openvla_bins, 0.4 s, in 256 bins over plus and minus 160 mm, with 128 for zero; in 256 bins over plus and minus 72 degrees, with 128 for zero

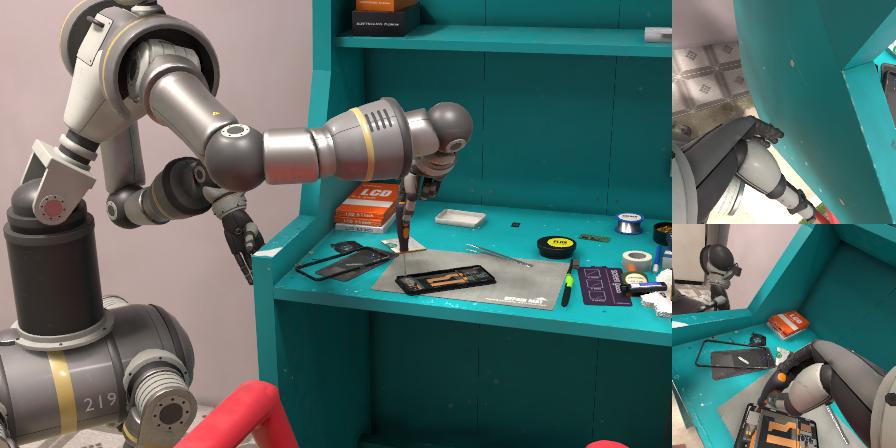R 113 -17 1631, -20 92 35, -2 -36 93, 14, tips 14 25 105, 21 52 106, 6 50 105, -9 37 47, -18 35 43. L -137 74 1828, 26 67 -69, -33 -61 -72, 81, tips 13 10 103, 18 -89 104, 3 -89 105, -11 -90 102, -24 -88 86. Camera 1407, -3 -94 -34

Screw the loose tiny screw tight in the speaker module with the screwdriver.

128 124 126 128 128 128 0 128 128 128 128 128 128 128 128 128 128 128 128 128 128 128 128 128 128 128 128 128 255 128 128 128 128 128 128 128 128 128 128 128 128 128 128 128
